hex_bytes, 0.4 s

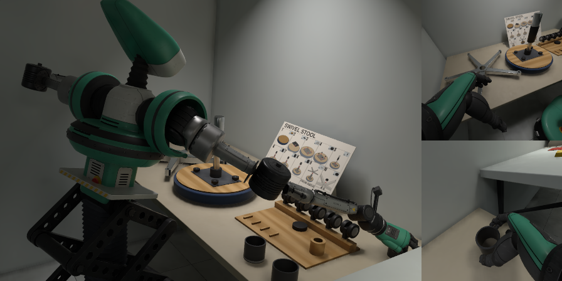R 655 717 1293, 38 74 56, 82 1 -57, 72, tips 16 3 124, 24 90 125, 6 91 125, -10 40 66, -21 39 60. L -421 532 1949, 24 88 -42, -86 0 -50, 96, tips 15 12 123, 21 -106 124, 4 -106 125, -12 -107 122, -28 -104 102. Base. Camera 761, 2 29 96, 100 -5 0

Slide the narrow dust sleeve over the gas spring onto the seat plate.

7FE8067F880080080074B7FB89780080076E8007FF77D800800800800800800800800800800800800800000800800800800800800800800800800800800800800800800800800
